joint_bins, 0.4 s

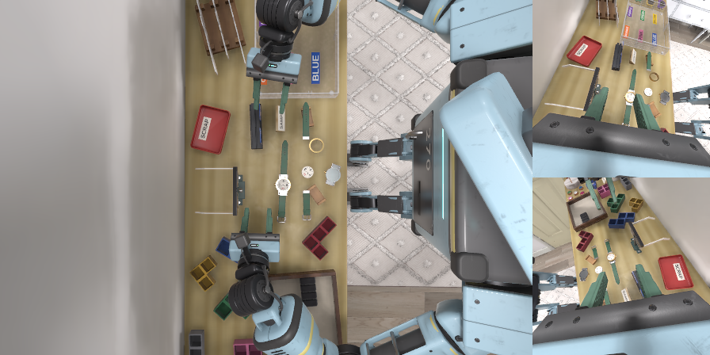R joints 61 47 -31 114 -85 81 -29, 451 -160 1090, 12 72 -68, 99 -17 0, 51. L joints 75 42 -55 101 -80 73 -41, 480 101 1047, -1 -71 -70, -100 1 1, 45. Torso joints 486. Base. Camera 428 15 1810, 4 -1 -100, -100 0 -4

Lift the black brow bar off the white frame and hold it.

128 128 128 128 128 128 128 117 132 97 122 61 125 131 86 104 128 128 128 128
